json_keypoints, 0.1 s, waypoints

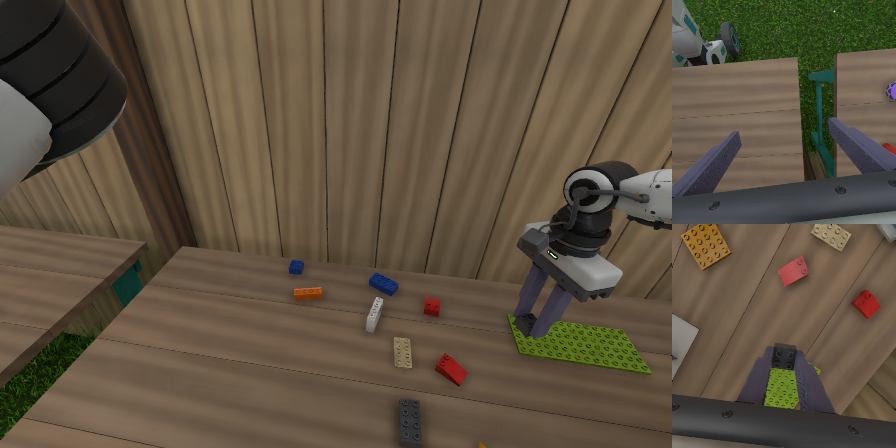R 555 -288 106, -1 1 -100, 95 32 0, 30. L 329 501 257, 0 0 -100, 0 100 0, 128. Base. Camera 158 9 552, 83 9 -56, 11 -99 0
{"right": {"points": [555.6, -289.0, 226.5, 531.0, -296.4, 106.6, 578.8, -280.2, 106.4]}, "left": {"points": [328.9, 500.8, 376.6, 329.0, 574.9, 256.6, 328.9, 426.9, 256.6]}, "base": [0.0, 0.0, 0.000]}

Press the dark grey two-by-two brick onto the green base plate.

{"right": {"points": [573.5, -335.3, 214.0, 563.2, -337.4, 94.1, 582.9, -334.0, 94.0]}, "left": {"points": [328.9, 500.8, 376.3, 329.0, 574.9, 256.4, 329.0, 426.9, 256.3]}, "base": [-0.1, 0.1, 0.000]}
